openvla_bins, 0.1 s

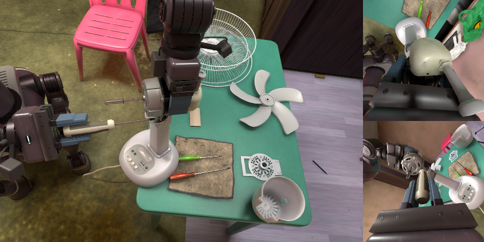R -194 13 460, 96 -13 24, 4 94 34, 25. L -17 -55 490, -14 70 70, 27 71 -65, 74. Camera 1447, 10 -51 -86

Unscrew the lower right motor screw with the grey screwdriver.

128 128 128 128 128 128 0 128 128 128 128 128 128 176
